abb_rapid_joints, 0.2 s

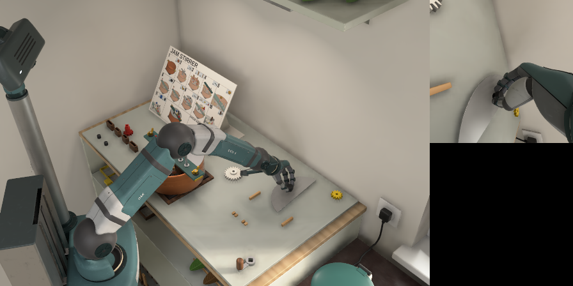R joints -24 47 86 3 -36, 694 276 38, 32 -24 -92, 62 79 1, 14, tips 14 31 124, 23 58 125, 6 63 125. Torso joints 624. Base. Camera 261 -898 1270, 12 76 -64, 98 -18 -4
MoveAbsJ [-24.2,47.1,86.4,2.9,-35.8], vmax, fine, tool0;
g_MoveTo 13.9;
Set_thumb [13.8,31.5,124.0];
Set_index [23.4,57.7,124.6];
Set_middle [5.6,63.1,125.2];
Set_torso [624.5];
Set_base [0.0,0.0,0.0];

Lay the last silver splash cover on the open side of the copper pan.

MoveAbsJ [-24.2,46.9,86.8,2.9,-35.8], vmax, fine, tool0;
g_MoveTo 0.4;
Set_thumb [11.9,40.3,121.6];
Set_index [23.2,55.9,124.2];
Set_middle [5.6,55.1,122.0];
Set_base [0.1,0.0,0.0];
